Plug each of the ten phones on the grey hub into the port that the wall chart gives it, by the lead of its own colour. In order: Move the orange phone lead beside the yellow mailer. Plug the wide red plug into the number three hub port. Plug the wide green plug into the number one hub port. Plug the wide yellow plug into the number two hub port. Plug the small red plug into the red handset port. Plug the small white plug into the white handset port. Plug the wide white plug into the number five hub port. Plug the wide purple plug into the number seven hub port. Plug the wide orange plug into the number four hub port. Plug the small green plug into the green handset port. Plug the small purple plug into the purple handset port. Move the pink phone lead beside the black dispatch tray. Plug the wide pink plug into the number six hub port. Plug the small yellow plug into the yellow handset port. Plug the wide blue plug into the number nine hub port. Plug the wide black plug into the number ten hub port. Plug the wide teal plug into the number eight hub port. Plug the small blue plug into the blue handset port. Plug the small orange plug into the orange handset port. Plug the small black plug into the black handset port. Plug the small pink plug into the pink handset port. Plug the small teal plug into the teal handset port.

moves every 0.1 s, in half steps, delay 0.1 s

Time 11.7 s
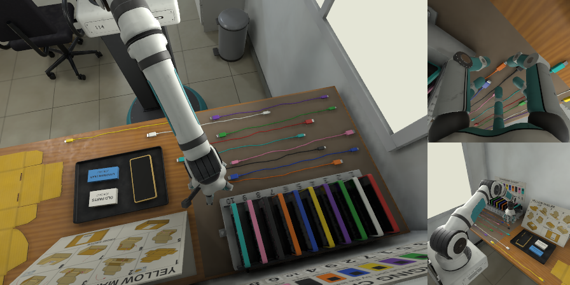C567 R495680290508600503507496600060t500462647i536488647m523531647r477531647l464488647e449561363

R502498501500508492500
hold
hold
hold
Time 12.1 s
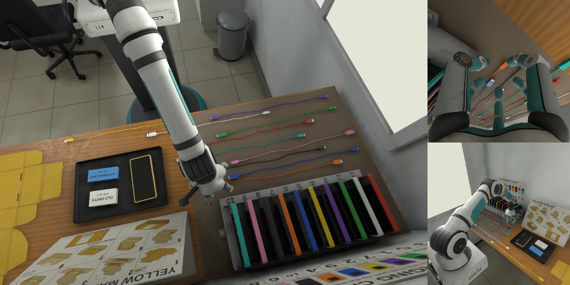C567 R496680290512599503510496599060t500462647i536488647m523531647r477531647l464488647e448560363

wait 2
R508508508500508500500
R516520517500514498500
R515522517500512498500
R509516512498510500500
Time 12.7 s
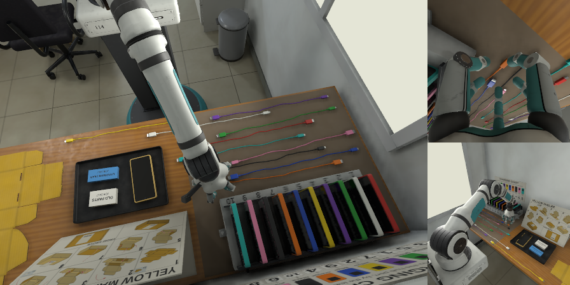C567 R499683292512599502517496598060t500462647i536488647m523531647r477531647l464488647e450562363

R504516507
R501520504
R498520500
R498516500
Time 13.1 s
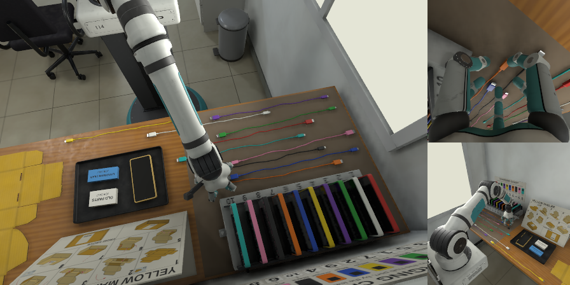C567 R500688293512599501520497598060t500462647i536488647m523531647r477531647l464488647e451564363

hold
hold
R499502502
hold
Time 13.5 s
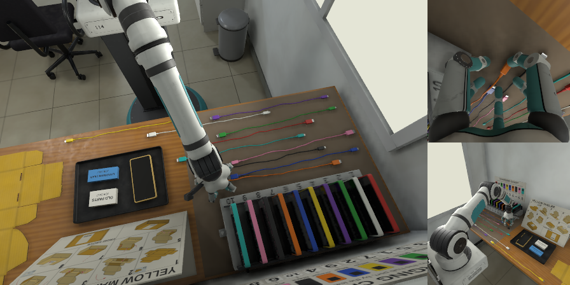C567 R500689292512599501520497598060t500462647i536489646m523531647r477531647l464488647e451565363

R499498502
R499490502i500499501
R499482502
R500482502
R503492503
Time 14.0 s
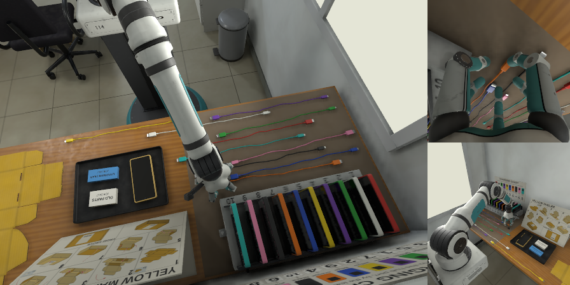C567 R500687292512599501520497598060t500462647i537488647m523531647r477531647l464488647e451563363

R502502501
R498508500
R496510501
R499510502
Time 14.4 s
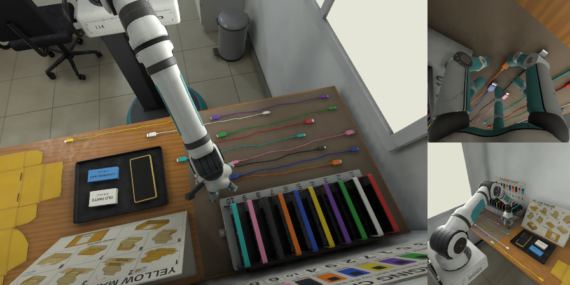C567 R501688292512599501520497598060t500462647i536488647m523531647r477531647l464488647e452565363

Ri501500500
hold
R499508502i501499501
Ri501499501
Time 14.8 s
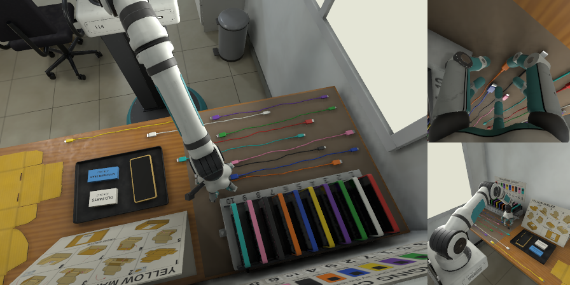C567 R500688292511599501520497598060t500462647i536489646m523531647r477531647l464488647e452565363

Rt500502500m498498500r502498500l502500500
Rt500505500i498500501m496496500r504496500l505501500
R499508504500500500500t500505500m496496500r504496500
R499508504500500502500t500505500m497495500r503495500l505502500
R501508504500500502500t500505500i498500502m497495500r503495500l505502500
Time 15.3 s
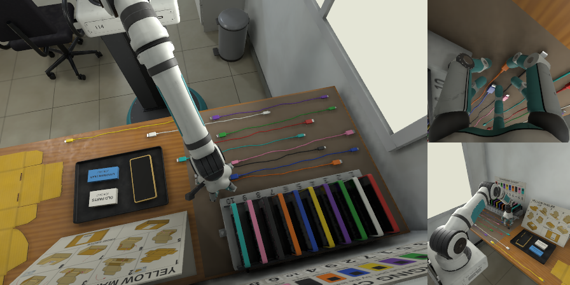C567 R500688292510600501520497598051t500466647i534489645m519527647r481527647l468489647e452565363

R501508504500500502500t500505500m497495500r503495500l505502500
R499508504500500502500t500505500i498500502m496495500r504495500l505502500
R499508504500500502500t500505500i497501501m496495500r504495500l505502500
R499508502500500502500t500505500m496495500r504495500l505502500
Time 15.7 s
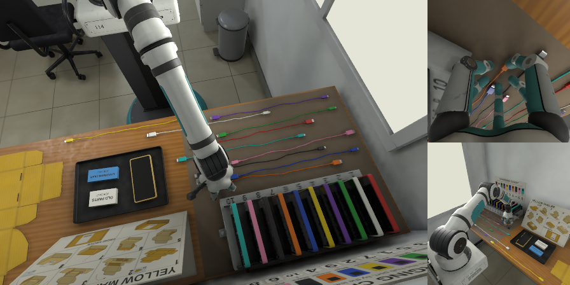C567 R501688292506600501520498598037t500473647i531490646m515521647r485521647l474492647e453567363

R500508502500500502500t500505500i497501501m496495500r504495500l505502500
R501508504500500502500t500505500m496495499r504495499l505502500
R499508506499500502500t500505500i498500501m496495499r504495499l505502500
R499508504499500502500t500505500i498500501m497495500r503495500l506501500
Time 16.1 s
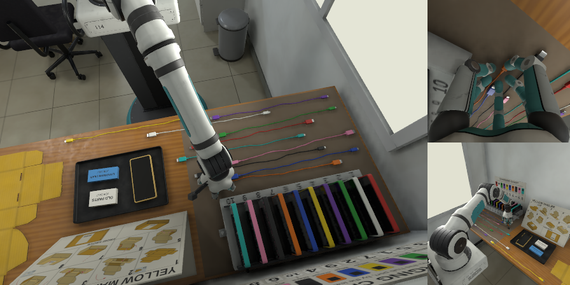C567 R501689292503600500520499598023t500479647i528491645m511515647r489515647l480494647e454568364

R499508504500500502500t500505500i498501502m497496500r503496500l506501500
R499508504500500502500t500505500m497496500r503496500l506502500
R499508504500500502500t500505500i498501502m497495500r503495500l506502500
R499508504500500502500t500505500i497501501m497495500r503495500l506502499
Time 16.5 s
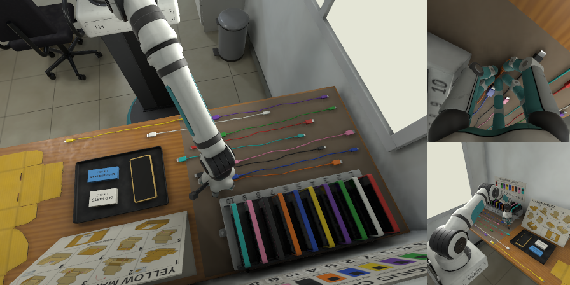C567 R501689292501600500520500598013t500484647i526492646m508512647r492511647l485495647e455568364

R499510504500500502500t500505500i497501501m497495500r503495500l506502499
R499510504500500502500t500505500i497501501m496495500r504494500l506502499
Rt500506500i497501501m495494501r505494501l506502500
Rt500506499m494494500r506493500l508503501
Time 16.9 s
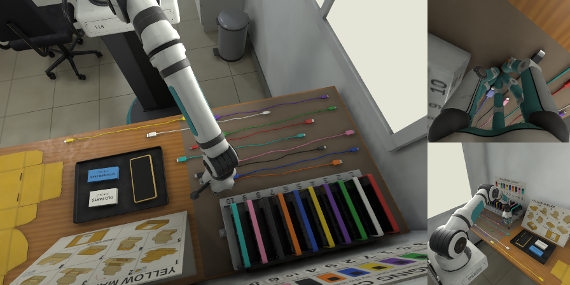C567 R501689292498600500520501598004t500489648i522493646m507507649r494508649l489496649e456570364

Rt500507499i497501501m493493498r506492498l509503500
Rt500509499i497501501m495498498l511504498
Rt500509499i497501500l512504495
Ri497501501
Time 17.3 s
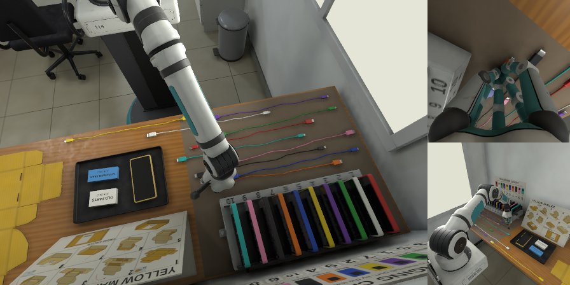C567 R501689292498600500520501598000t500493650i519494646m508505651r496506651l489497652e456570364

Ri497501501
hold
Ri497501501
R497508505i497501501
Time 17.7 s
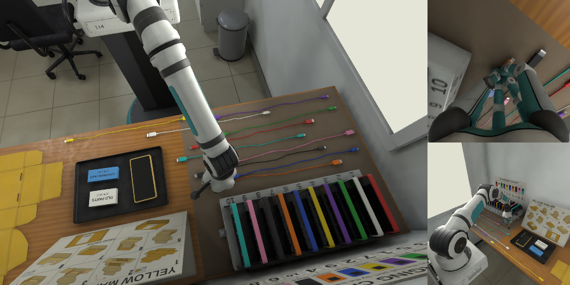C567 R501689292499600500520501598000t500494650i515495645m508506651r496506651l489497652e456570364

Rr502496498
R497506503i497501501r502496498l508502497
Ri497501501
R497504503i498501500
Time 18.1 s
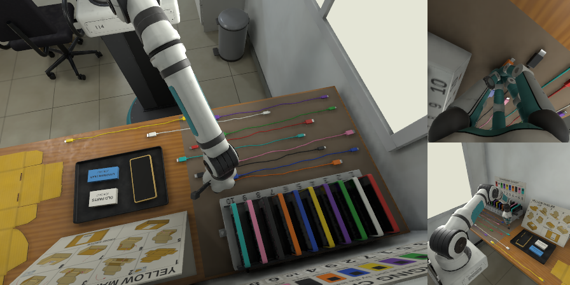C567 R501689292499600500520501598000t500494650i513496647m508507651r496507651l488497652e456570364

R497502503500500502500t500509496i496501498m491492495r506491496l514503494
R499492502499498506500t500513493i492503495m488487492r509486492l519505491
R499480504499498513500t500515492i490504493m487485490r511484490l522506489
R499472504498500515500t500512494i492503495m488488492r509486492l519504491
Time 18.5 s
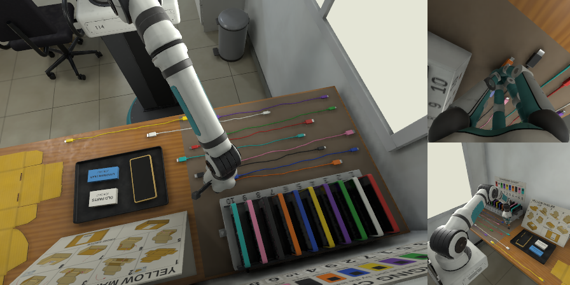C567 R501688293495600500520501598000t500495650i512496646m507506651r496507651l489498652e456570364

R500470502498500517500t500513493i492503495m488487491r509485491l520505490
R500468500498500517500t500514493i490503494m487486490r510484490l521505489
R500472502498500517500t500508496i497501498m491493495r505491495l513502494
R499482502t500502496i500501500m494495497r502494497l509502496
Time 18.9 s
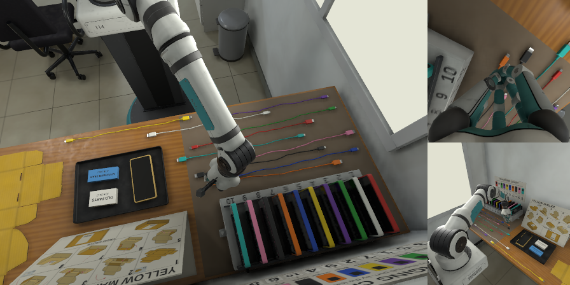C567 R501681293481598498519506598000t500495650i512495646m507506651r496507651l489498652e460571367

Rt500501496i501501500m495496497l509502496
Rt500502496i499501500m494494496r503493497
Rt500505496i497502498m493493495r504491495l512503494
Ri496502498m493493495r505491495
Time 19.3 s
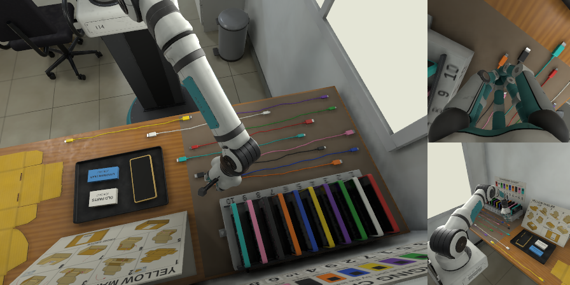C567 R501681293480598498519506598000t500493648i513495646m508505651r496507651l489497652e460571367

R494498501501500494500t500496499i503500499m498501498r499499499l503501498
R487496499502498483500t500480501i515497501m509515499r489513500l485496499
R478494495504498474500t500471500i523494501m516524497r482523498l474492496
R474494494504498468500t500477499m516524497r483523498l474492497
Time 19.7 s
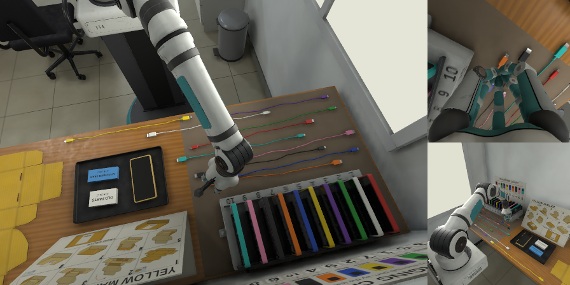C567 R499680292490600499519502598023t500477648i524492646m513514649r490514650l481495650e456565366

R476494496503496468500t500484498i513496500m511517497r487517496l481494496
R481494497502498475500r494509498l491497498
R485496498502498483500t500496500
R489498499501498489500m500501500l499499499
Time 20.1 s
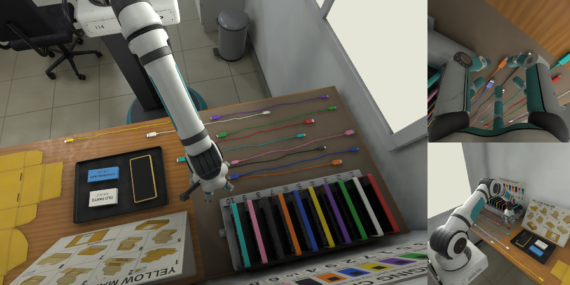C567 R496680291508600501517498599060t500462646i536488646m524530646r478530647l463489647e450560364

R494498501501500494500
Rl501500500
R498496500m499500500l501500500
hold
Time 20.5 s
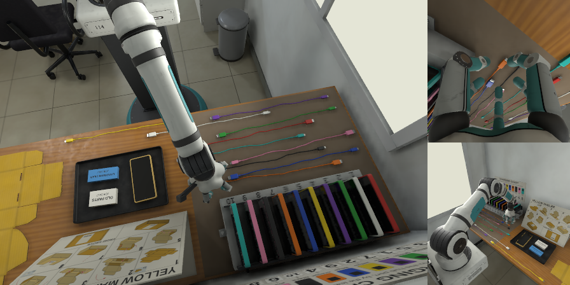C567 R495680291512599501517497599061t500462646i536488646m523531646r478531647l463488647e448558363

hold
hold
R508508506
R517520512
R517520512
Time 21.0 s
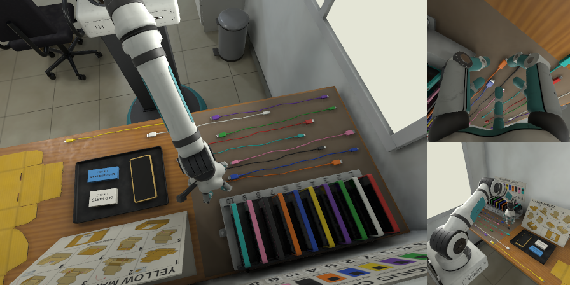C567 R496681291512599501517497599061t500462646i536488646m523531646r478531647l463488647e449559363

R510516508
R503516505
R499520504
R499520502
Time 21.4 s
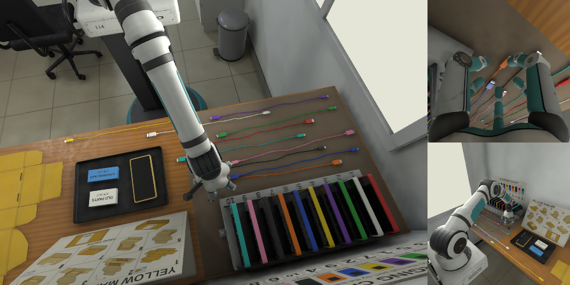C567 R499686293512599502517496599061t500462646i536488646m523531646r478531647l463488647e451563363

R498516500
R498508500
hold
hold
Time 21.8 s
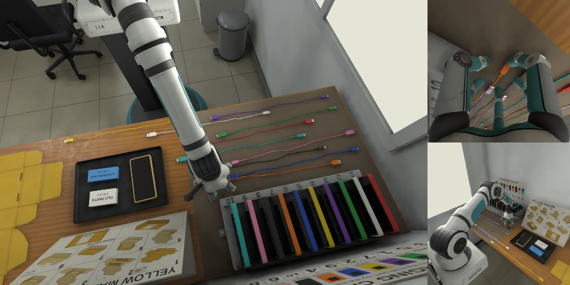C567 R499689293512599501517497599061t500462646i537489646m523531646r478531647l463488647e451565363

R499506502t500501500i501499501r501499500l501500500
R499510502500500502500t500504500m497497500r503496500l504501500
R501510504501500504500t500505500l505501500
R501510504m497497500r503495500
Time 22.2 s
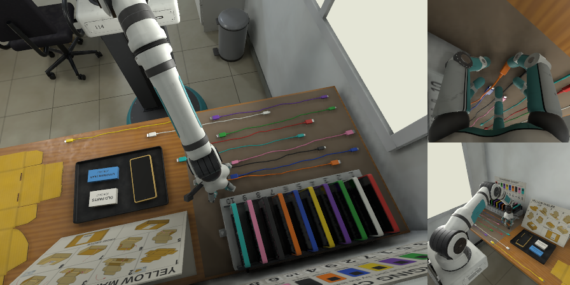C567 R499689292511599501517497599059t500463646i536489646m522531646r478530647l464489647e451566363

R501510504500500502500t500505500m498496500r503495500l505501500
R499510504500500502500t500504500m498496500r503495500l505502500
R499510504500500502500t500504500m498496500r504495500
R499510504500500502500t500504500m497497500r504495500l505502500
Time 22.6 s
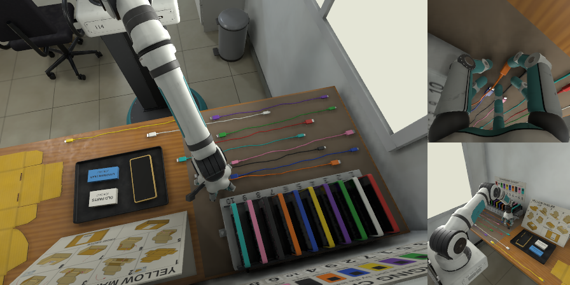C567 R499689292507600501517498599047t500469646i537489645m519526646r482524647l470490647e453567363

Rt500504500m497497500r504495500l505502500
R499510504500500500500t500504500m497497500r504495499l505501500
R499510504499500502500t500504500m497496500r504495499l505502500
Rt500504500m497496500r503495500l505502500
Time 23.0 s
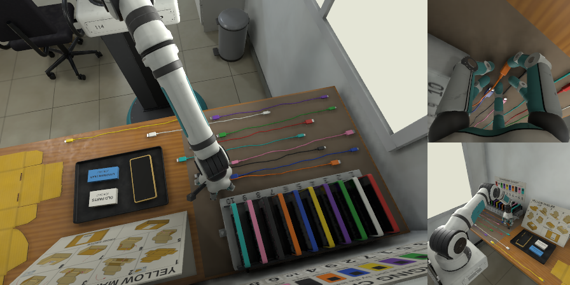C567 R499690292504600501517499599036t500474646i537489645m516523646r486519647l475492647e454568363

R499510504500498502500t500504500m497496500r503496500l505502500
Rt500504500i501498501m497496500r503496500l505502500
R499510504500500502500t500504500m497496500r503496500l505501500
R499510502500500502500t500504500m497496500r503496500l505502500
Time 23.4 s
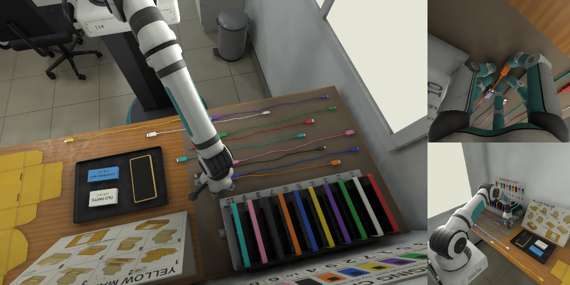C567 R499690293501600500517500599024t500479646i537489645m513518647r490513647l481494647e455569363

R499508502500500502500t500504500i502498502m497496500r503496500l506502500
Rt500504500i502498502m497496500r503495500l506502500
R497508505500500500500t500505500m497496500r503495500l506502500
Rt500505500m497496500r504495500l506502500
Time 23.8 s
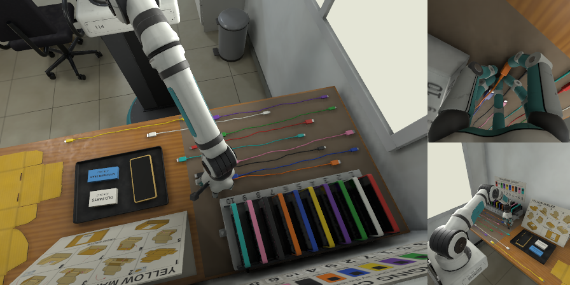C567 R500690292498600500517501599013t500484646i538489646m510513647r493509647l487496647e456570364

Rt500505500m497495500r504494502l506502499
Rt500505500m497495499l508503501
Rt500506500m496495499r504493499l508504500
Rt500507499m494494499l510504498
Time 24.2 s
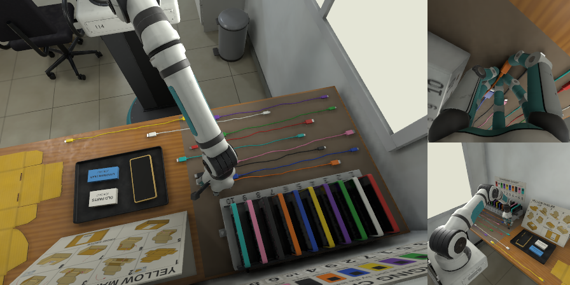C567 R500690292499600499517501599005t500488648i539487647m509510648r497505650l490496650e456569364

Rt500507499m493493501r503494497l509503497
Rt500508498m492492499
Rt500509499m491491497
Rt500510498i497501499m493494497r503495498l508502497
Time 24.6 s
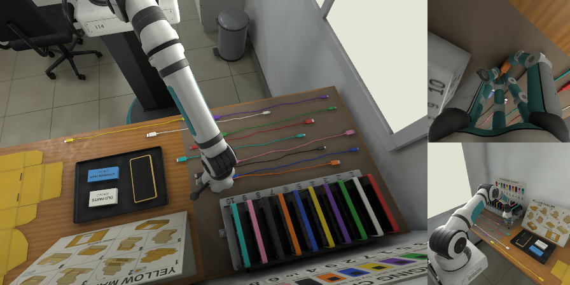C567 R500689292499600499517501599002t500491649i540487647m508507651r497507651l491498651e455569364

R493514504t500510494i492503498m490490494r507489494l514504493
R493512504t500513491i486505496m487485490r510484490l520505490
Rt500515490i485505495m485484488r512481488l522506488
R495510503i486505496m485485489r511482489
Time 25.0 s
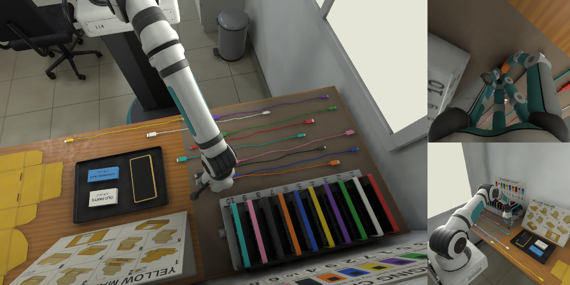C567 R500690292499600500517501599000t500492649i537488646m507505651r497507651l491498651e455569364

R493506504t500514492
R495498505499500506500
R495486505499500515500
R499474504498500517500
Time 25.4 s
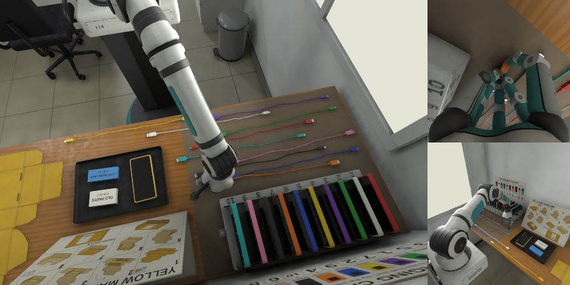C567 R500689292497600499517501599000t500493649i536487646m507503650r497507651l491498651e456569364

R500468502498500517500
R500470502498500517500
R500472502498500515500
R499482502498500509500
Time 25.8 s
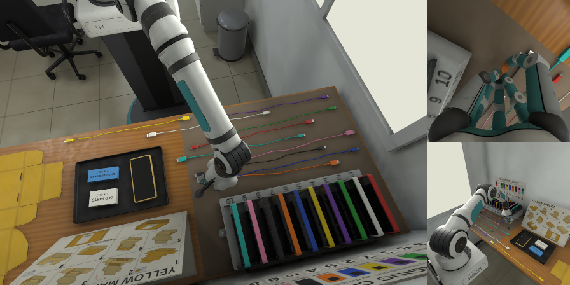C567 R500683293483598498516505599000t500493649i536487647m507503650r497507651l491498651e459570366

hold
hold
hold
R496476499499494502500
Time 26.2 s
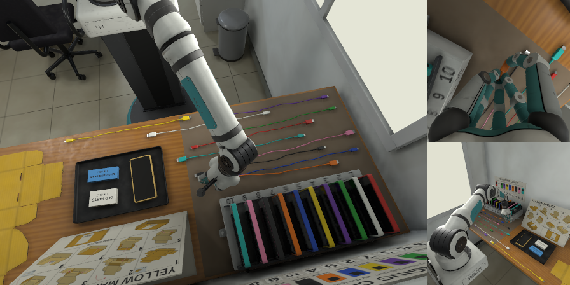C567 R500682293480598497516506598000t500493649i536487647m507503650r497507651l491498651e460570367

R495448497497488505500
R493422496498482507500
R490408494496478509500
R490398492497478511500
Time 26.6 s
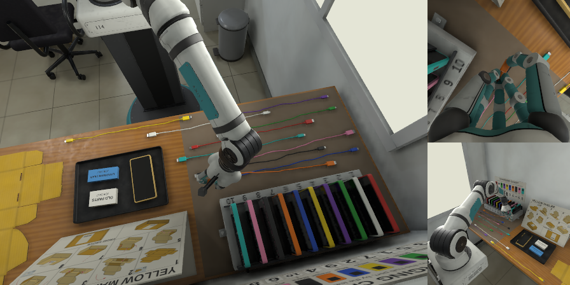C567 R498667291476597492503509600000t500493649i536487647m507503650r497507651l491498651e459560369

R492398492497476511500
R492400492496476509500
R490400492496478509500
R490398492497478511500
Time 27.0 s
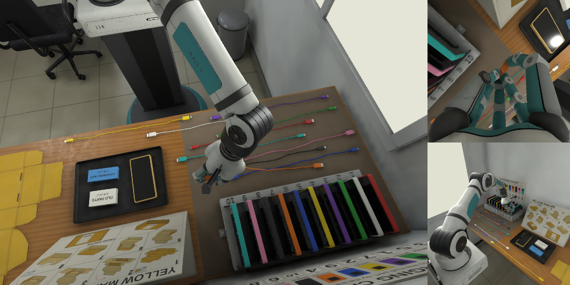C567 R497645289471594485485511598000t500493649i536487647m507503650r497507651l491498651e457549374

R492398492496478509500
R492398494496480507500
R491398496496480507500
R493400498496482507500
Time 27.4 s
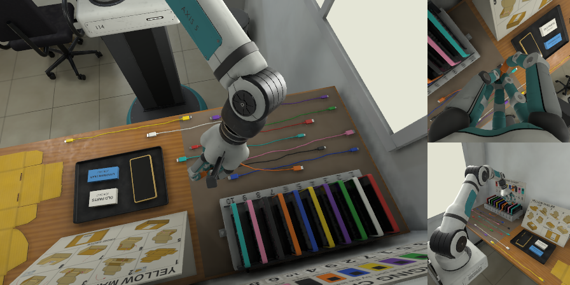C567 R495623287468592477469513594000t500493649i536487647m507503650r497507651l491498651e454539379

R493400498495484505500
R495400497497484505500
R495398497497484505500
R493398498495484505500
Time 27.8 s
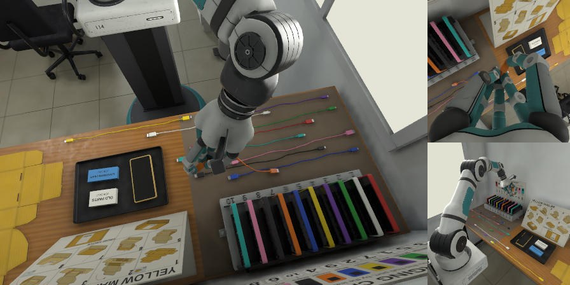C567 R495601286468590470457514589000t500493649i536487647m507503650r497507651l491498651e451532384

R492398500495482505500
R488400509495482505500
R478406520493482506500
R464422540495486505500
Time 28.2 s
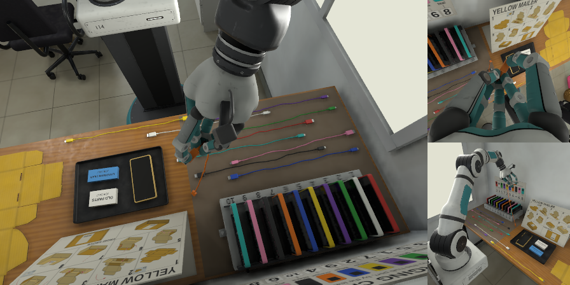C567 R492580287469587462444516582000t500493649i536487647m507503650r497507651l491498651e447525390

R453442559497494505500
R444466572497500503500
R439484579
R438496583499502502500
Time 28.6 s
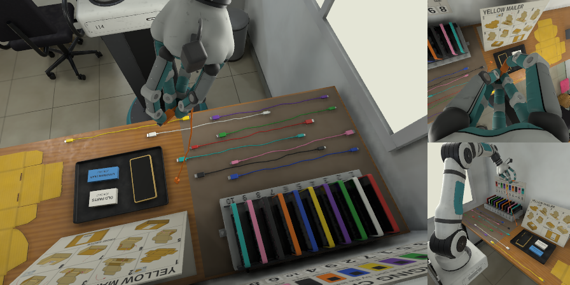C567 R483572299468585459442517580000t500493649i536487647m507503650r497507651l491498651e439514401

R438500583499502502500
R440500583499504502500
R440500581
R446500573500502502500
